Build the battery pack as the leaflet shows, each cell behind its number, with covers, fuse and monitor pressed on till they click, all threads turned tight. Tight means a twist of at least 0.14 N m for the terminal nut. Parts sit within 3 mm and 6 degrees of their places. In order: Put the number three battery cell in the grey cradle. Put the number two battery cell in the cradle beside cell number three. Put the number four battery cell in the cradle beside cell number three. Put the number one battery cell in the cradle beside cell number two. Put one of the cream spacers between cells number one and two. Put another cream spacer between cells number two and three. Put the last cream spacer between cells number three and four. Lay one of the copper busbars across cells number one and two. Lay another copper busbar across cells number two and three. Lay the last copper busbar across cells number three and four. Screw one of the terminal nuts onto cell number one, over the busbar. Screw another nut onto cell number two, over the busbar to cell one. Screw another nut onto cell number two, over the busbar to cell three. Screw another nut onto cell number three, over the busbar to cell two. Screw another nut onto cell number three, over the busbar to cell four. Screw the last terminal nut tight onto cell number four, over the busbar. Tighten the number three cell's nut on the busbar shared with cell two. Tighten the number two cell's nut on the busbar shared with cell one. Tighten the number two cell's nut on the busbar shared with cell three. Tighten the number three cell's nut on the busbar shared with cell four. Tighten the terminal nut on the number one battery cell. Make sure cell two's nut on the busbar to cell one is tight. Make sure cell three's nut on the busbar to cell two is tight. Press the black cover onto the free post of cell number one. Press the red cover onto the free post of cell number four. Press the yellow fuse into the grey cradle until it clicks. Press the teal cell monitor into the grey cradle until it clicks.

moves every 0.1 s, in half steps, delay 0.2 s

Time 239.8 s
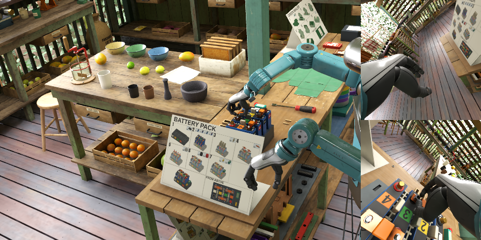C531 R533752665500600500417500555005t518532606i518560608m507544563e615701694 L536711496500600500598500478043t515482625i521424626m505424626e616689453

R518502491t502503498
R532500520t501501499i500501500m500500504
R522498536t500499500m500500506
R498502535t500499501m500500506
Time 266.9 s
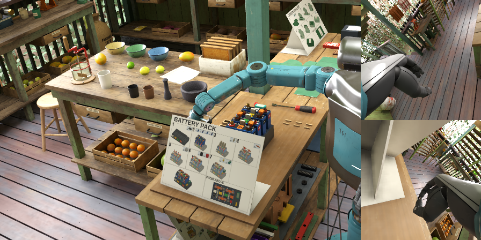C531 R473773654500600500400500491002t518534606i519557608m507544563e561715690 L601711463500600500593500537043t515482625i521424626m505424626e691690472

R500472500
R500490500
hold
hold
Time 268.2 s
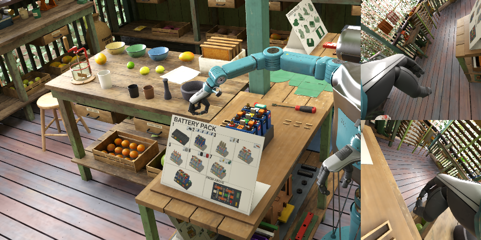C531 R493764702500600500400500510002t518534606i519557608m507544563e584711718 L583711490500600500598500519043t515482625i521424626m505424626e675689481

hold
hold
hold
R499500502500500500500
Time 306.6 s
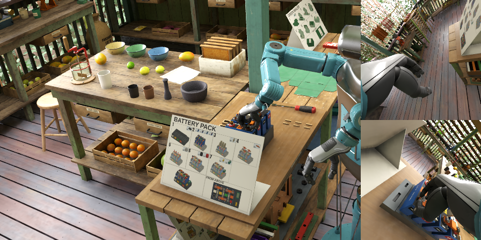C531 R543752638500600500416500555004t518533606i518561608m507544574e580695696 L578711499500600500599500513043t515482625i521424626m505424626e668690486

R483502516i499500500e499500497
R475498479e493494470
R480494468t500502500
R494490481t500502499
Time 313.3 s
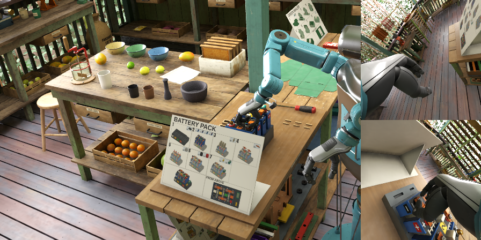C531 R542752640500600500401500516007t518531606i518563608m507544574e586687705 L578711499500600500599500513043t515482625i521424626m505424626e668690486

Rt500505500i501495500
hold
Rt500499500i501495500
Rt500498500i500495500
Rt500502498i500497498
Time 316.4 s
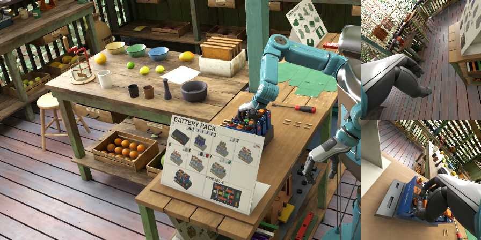C531 R541750640500600500438500578007t515531607i519562608m507544565e582685687 L578711499500600500599500513043t515482625i521424626m505424626e668690486

Rm500500504
hold
Rt501500500m500500502
R500500500500490500500
R500500500500472500500
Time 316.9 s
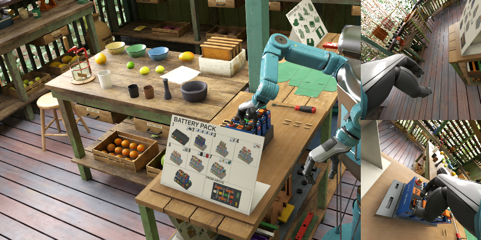C531 R542749640500600500438500578006t517531607i518562608m506543573e582684687 L578711499500600500599500513043t515482625i521424626m505424626e668690486

R500500500500448500500
R502502501501426498500e516496562
R502502501501420498500
R502500501500428500500
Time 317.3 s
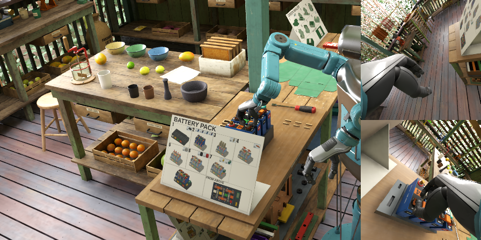C531 R541749640500600500424500565006t518531607i518562608m506543574e583684692 L578711499500600500599500513043t515482625i521424626m505424626e668690486

R500506500499448502500
R500518500500474500500
R500522500500490500500
hold
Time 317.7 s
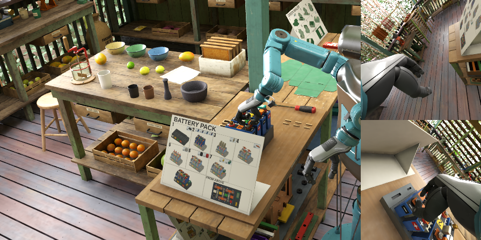C531 R542750640500600500402500520006t518531607i518562608m506543574e586685704 L578711499500600500599500513043t515482625i521424626m505424626e668690486

R500504500498500499500
R502500501
hold
Rt500503500i501497500
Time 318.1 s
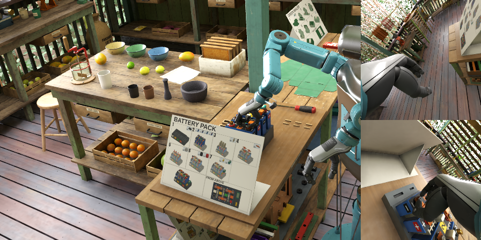C531 R542752640500600500401500516006t518531607i518562608m506543574e586687705 L578711499500600500599500513043t515482625i521424626m505424626e668690486

Rt500505500i501495500
Ri501495500
Ri500495500
Rt500501498i500496498
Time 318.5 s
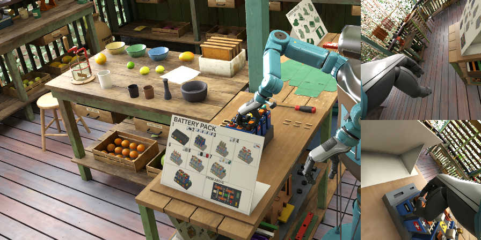C531 R542752641500600500401500516003t518534607i518560608m506543574e586687706 L578711499500600500599500513043t515482625i521424626m505424626e668690486

Rm500500499
R500502500500502500500t500503498i501495497m500500498
R500500500500508500500t500504498i501495497m500500497e498494490
R500500500500516500500t500505498i501494497e496490480
R500500500500520500500t501505498m500500498
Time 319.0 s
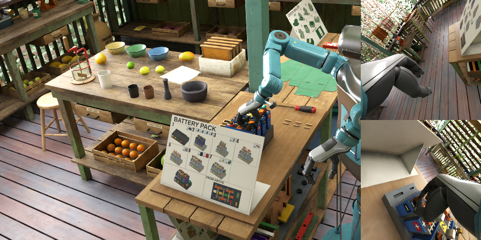C531 R542752641500600500402500517002t518534606i518558608m506543573e586687706 L578711499500600500599500513043t515482625i521424626m505424626e668690486

R500502500502520501500t501506497i501493496
R500502500500520500500t502507497m500501498
R502502501500520500500
R502502501500522500500t503508497i502491495
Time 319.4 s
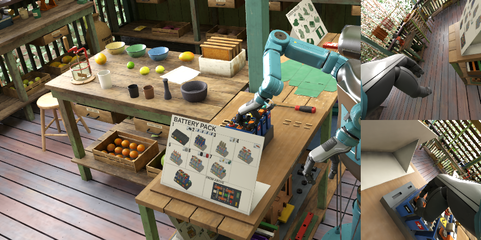C531 R542752640500600500405500530002t516534606i518558608m506543570e585686702 L578711499500600500599500513043t515482625i521424626m505424626e668690486

R502502501500522500500
R502502501500522500500
R502502501500520500500t503510496i502489494m500500499
R502502501501520498500
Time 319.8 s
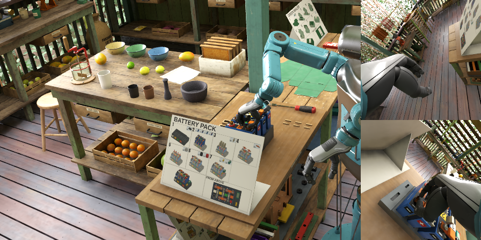C531 R542752640500600500410500544002t516534606i519558609m506544569e584686698 L578711499500600500599500513043t515482625i521424626m505424626e668690486

R500502500501520498500
R500502500500522500500t503511494i500488492m500500499
R500502500500522500500
R504502502502520501500t504513494i502487492m500500499
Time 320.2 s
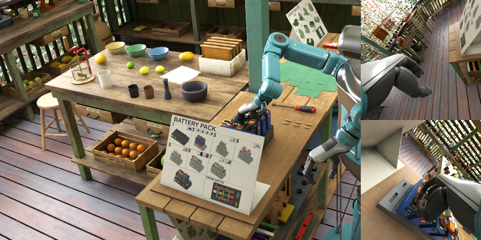C531 R542752640501600500418501557002t516534606i520558609m506544568e583686695 L578711499500600500599500513043t515482625i521424626m505424626e668690486

R504502502502520501500e498494481
R504502502500522500500t505514493i503486491m500500499
R504502502500522500500
R504502502500520500500t506515492i503485490m500500499
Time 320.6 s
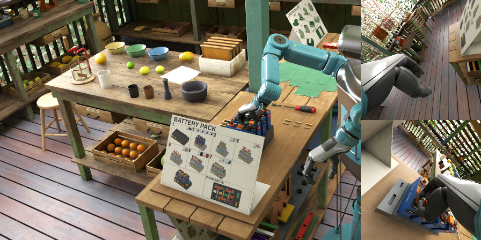C531 R542752640500600500427500568003t515534607i518558609m506544567e582686691 L578711499500600500599500513043t515482625i521424626m505424626e668690486

R502502501500520500500
Rt506516491i503484489m500500499
hold
Rt501516491i504485491m500500499
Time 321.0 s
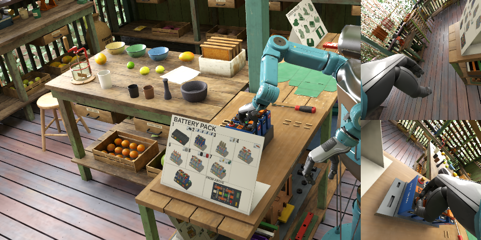C531 R541752640500600500437500578001t519535606i518557608m506544566e581686688 L578711499500600500599500513043t515482625i521424626m505424626e668690486

hold
Rt500517490i503484490m500501499
Rt500509495i502491495
R506500501t500500499i500500499m500500501
Rt500499500i499501500m500499501
Rt500497501i499502500
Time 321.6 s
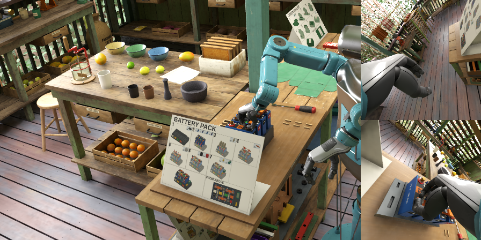C531 R541752640500600500437500578000t520536607i519556608m506545564e581686687 L578711499500600500599500513043t515482625i521424626m505424626e668690486

R504496502t500496502i500502500
R502492501t500496500i500502499
R500486500500500500500t500499499i500502499
R500484500t499500499i499503500m500500503
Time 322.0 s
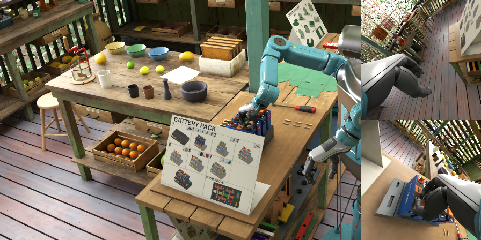C531 R542752641500600500438500578003t520534607i518559608m506544565e581686687 L578711499500600500599500513043t515482625i521424626m505424626e668690486

R500486500t498500500m500500506
Rt498499500m500500506
Rm500500502
Rt499499500m500500502
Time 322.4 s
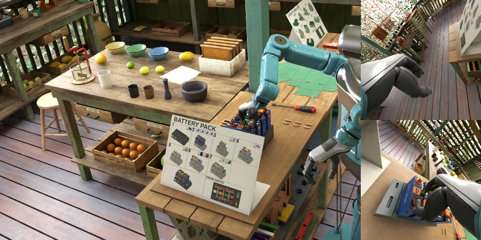C531 R542749640500600500438500578006t519532607i518562607m506544568e582685687 L578711499500600500599500513043t515482625i521424626m505424626e668690486

Rm500500502
R500500500500498500500
R500500500500484500500m500500502
R500500500500464500500
R500500500500442500500
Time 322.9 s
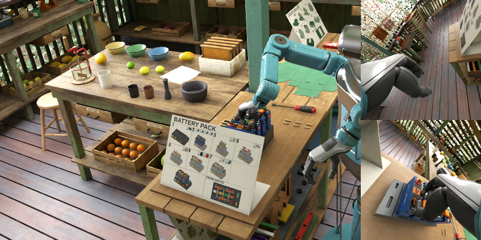C531 R542749640500600500436500577007t518531607i518562608m506544573e582685687 L578711499500600500599500513043t515482625i521424626m505424626e668690486

R499500502500428500500e518494563
R501500503500432500500
R502502501498444499500
R500510500498466499500
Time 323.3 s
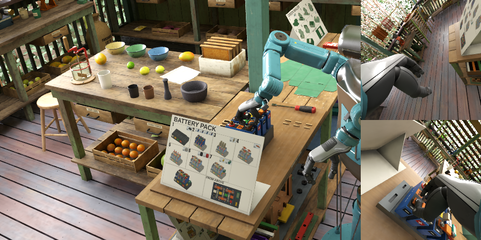C531 R542749641500600501410500544007t518531607i518562608m506543574e584684696 L578711499500600500599500513043t515482625i521424626m505424626e668690486

R500520500500486500500
R500518500500496500500
hold
hold
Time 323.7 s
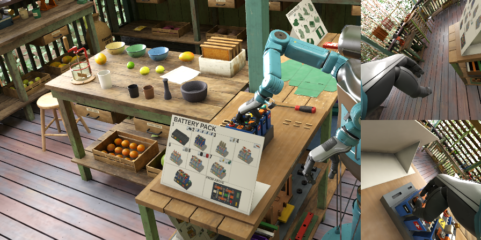C531 R542752641500600501403500524007t518531607i518562608m506543574e586686703 L578711499500600500599500513043t515482625i521424626m505424626e668690486

hold
Rt500505500i501495500
hold
Ri501495500
Rt500498499i500495500
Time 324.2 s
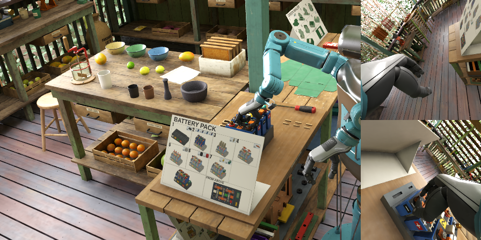C531 R542752641500600500403500524005t518532607i518561608m506543574e586687704 L578711499500600500599500513043t515482625i521424626m505424626e668690486

Rt500501498i500497498
Rt500502498m500500499
R503502499500504500500t500505498i501496498m500500498
R500502500500512500500m500500497
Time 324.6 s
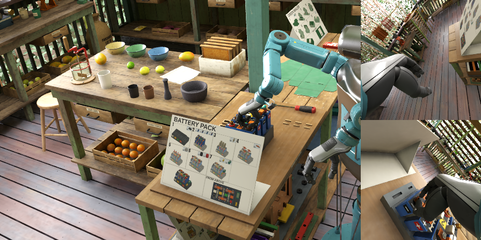C531 R542752641500600500403500524002t518533606i518557608m506543574e586687704 L578711499500600500599500513043t515482625i521424626m505424626e668690486

R500502500500518500500t500505498i501494498m500500497
R500502500500520500500t501506498i501494497
R500502500500522500500t501506497m500500498
R502502501500522500500t502507497i501493496
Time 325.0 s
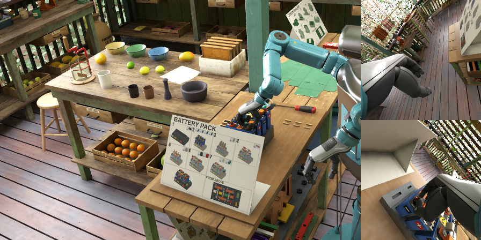C531 R542752641500600500405500531002t517534606i519557608m507544571e585687702 L578711499500600500599500513043t515482625i521424626m505424626e668690486

R502502501500520500500e496494480
R502502501500520500500t502508496i501491495m500500499
R502502501500522500500
R502502501500522500500t503509495i502490494m500500499
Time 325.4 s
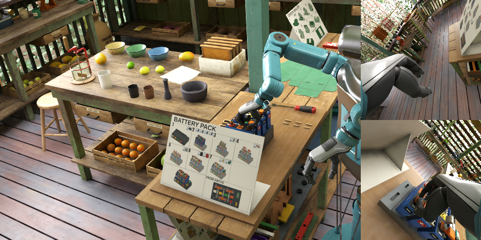C531 R542752641500600500410500545002t516534606i518558608m507544569e584686698 L578711499500600500599500513043t515482625i521424626m505424626e668690486

R502502501500520500500
R502502501500520500500t504510495i502489494m500500499
R502502501501522498500
R502502501501522498500t504512494i502488493
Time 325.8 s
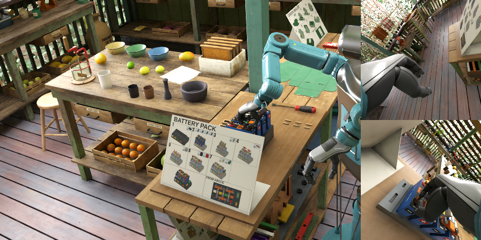C531 R542752640500600500418500557002t515534606i518558608m507544568e583686694 L578711499500600500599500513043t515482625i521424626m505424626e668690486

R504502502500522500500
R504502502500522500500t505513493i503487492m500501499
R504502502500520500500
R504502502500520500500t505514492i503486491m500500499
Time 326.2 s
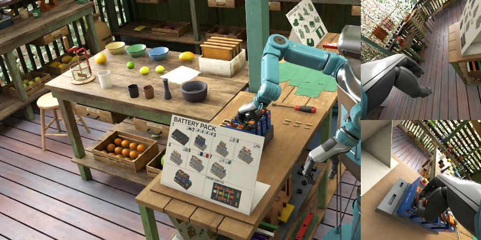C531 R542752640500600500427500569002t515534607i518558608m507544568e582686691 L578711499500600500599500513043t515482625i521424626m505424626e668690486

R505502503500516500500
Rt506515492i503485491m500500499
Rt505516491i502485490m500500499
hold
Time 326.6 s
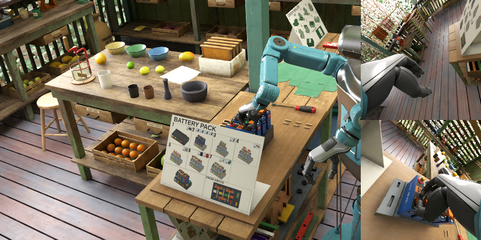C531 R542752640500600500437500577003t515534607i519558608m507544566e581687688 L578711499500600500599500513043t515482625i521424626m505424626e668690486

Rt505517490i503484490m500500499
R504502502t504513493i502487493
R502502501t501505498i500495498
Rt500499500i501500500m500500501
